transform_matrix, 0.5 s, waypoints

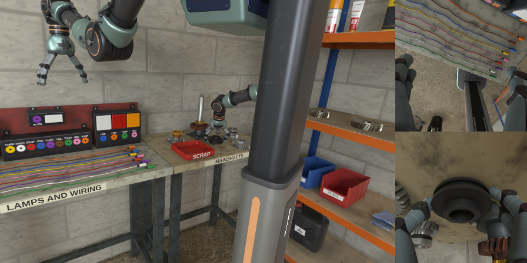R 353 -458 27, 23 -33 -92, 79 61 -2, 73, tips 0 -45 146, 12 44 147, -12 46 147. L 607 186 340, 0 0 -100, 0 -100 0, 126, tips 0 75 145, 12 -74 147, -12 -74 147. Base. Camera -284 598 449, 56 -77 -30, -80 -60 6
right matrix: -0.565 0.793 0.227 0.353 0.720 0.609 -0.333 -0.458 -0.402 -0.025 -0.915 0.027; gripper: 0.073; thumb: 0.000 -0.045 0.146; index: 0.012 0.044 0.147; middle: -0.012 0.046 0.147
left matrix: 1.000 0.001 -0.002 0.607 0.001 -1.000 0.001 0.186 -0.002 -0.001 -1.000 0.340; gripper: 0.126; thumb: 0.000 0.075 0.145; index: 0.012 -0.074 0.147; middle: -0.012 -0.074 0.147
base: 0.000 0.000 0.000

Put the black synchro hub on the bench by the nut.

right matrix: -0.565 0.793 0.228 0.353 0.720 0.609 -0.334 -0.458 -0.403 -0.024 -0.915 0.027; gripper: 0.085; thumb: 0.000 -0.053 0.146; index: 0.012 0.051 0.147; middle: -0.012 0.053 0.147
left matrix: 1.000 0.001 -0.001 0.607 0.001 -1.000 0.000 0.186 -0.001 0.000 -1.000 0.340
base: 0.000 -0.001 0.000
